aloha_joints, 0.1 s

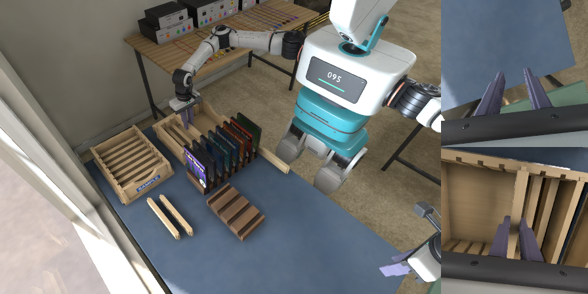R joints 81 68 -88 87 -94 84 -69, 471 -439 864, 0 -1 -100, 100 -2 0, 17. L joints 103 65 -93 78 -79 100 -89, 478 438 1008, -3 -13 -99, -98 22 0, 38. Torso joints 354. Base. Camera 917 279 1693, -43 -48 -77, -74 68 -1
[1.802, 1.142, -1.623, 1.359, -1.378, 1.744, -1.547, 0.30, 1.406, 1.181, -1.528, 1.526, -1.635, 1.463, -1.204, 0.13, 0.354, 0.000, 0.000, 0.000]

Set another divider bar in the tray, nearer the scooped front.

[1.802, 1.137, -1.624, 1.355, -1.378, 1.745, -1.546, 0.30, 1.360, 1.169, -1.541, 1.502, -1.644, 1.405, -1.212, 0.00, 0.354, 0.000, 0.000, 0.000]
